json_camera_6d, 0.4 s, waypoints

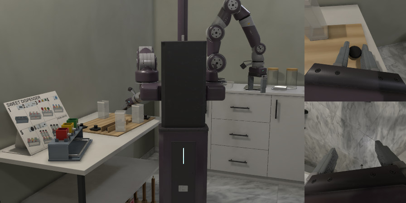R 577 -67 1894, 1 98 18, -37 -17 91, 94. L -202 42 2545, -65 43 63, 67 -8 74, 31. Base. Camera 592, -1 -98 -19
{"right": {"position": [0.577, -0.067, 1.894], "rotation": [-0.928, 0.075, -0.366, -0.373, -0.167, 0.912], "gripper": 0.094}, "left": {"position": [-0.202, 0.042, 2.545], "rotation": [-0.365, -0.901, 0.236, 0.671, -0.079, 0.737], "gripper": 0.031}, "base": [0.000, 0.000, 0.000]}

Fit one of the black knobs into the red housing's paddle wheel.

{"right": {"position": [0.577, -0.067, 1.894], "rotation": [-0.928, 0.076, -0.366, -0.373, -0.169, 0.912], "gripper": 0.094}, "left": {"position": [-0.251, -0.008, 2.424], "rotation": [-0.141, -0.823, 0.550, 0.621, 0.359, 0.696], "gripper": 0.022}, "base": [0.000, 0.000, 0.000]}
